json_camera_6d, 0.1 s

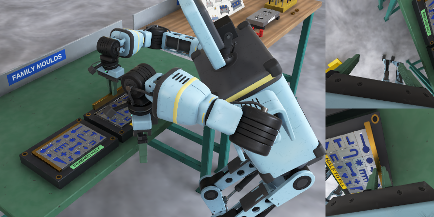R -212 -72 1676, 0 82 57, -78 -36 51, 12. L -59 101 1115, 0 82 57, -12 -57 81, 110. Base. Camera 997, 0 -82 -57
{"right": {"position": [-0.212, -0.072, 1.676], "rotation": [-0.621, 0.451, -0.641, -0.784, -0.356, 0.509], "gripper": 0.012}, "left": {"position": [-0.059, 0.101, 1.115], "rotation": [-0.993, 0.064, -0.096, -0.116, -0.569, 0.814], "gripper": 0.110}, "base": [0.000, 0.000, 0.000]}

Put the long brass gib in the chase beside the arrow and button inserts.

{"right": {"position": [-0.211, -0.072, 1.677], "rotation": [-0.622, 0.451, -0.640, -0.783, -0.357, 0.510], "gripper": 0.000}, "left": {"position": [-0.058, 0.101, 1.115], "rotation": [-0.993, 0.064, -0.096, -0.116, -0.569, 0.814], "gripper": 0.110}, "base": [0.000, 0.000, 0.001]}
